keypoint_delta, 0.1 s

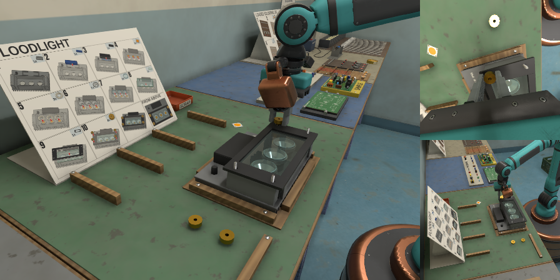R 185 293 681, 0 100 0, 82 0 -57, 24. Camera 388, 2 47 88, 100 -4 0

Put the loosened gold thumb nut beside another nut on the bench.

R500499501516501474484501525
